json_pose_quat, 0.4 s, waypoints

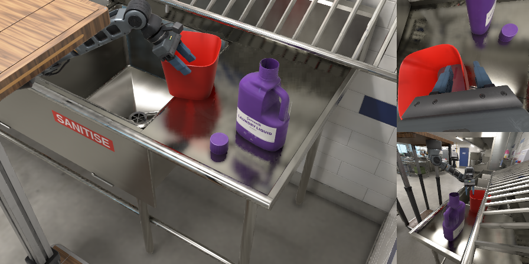R 790 -173 1034, 30 -57 -77, -94 -32 -12, 49. Camera -140 -819 1891, 58 38 -72, 54 -84 -1
{"arm": {"position": [0.790, -0.173, 1.034], "rotation": [0.148, 0.753, -0.563, 0.306], "gripper": 0.049}}

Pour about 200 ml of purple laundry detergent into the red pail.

{"arm": {"position": [0.792, -0.172, 1.010], "rotation": [0.150, 0.751, -0.564, 0.308], "gripper": 0.034}}
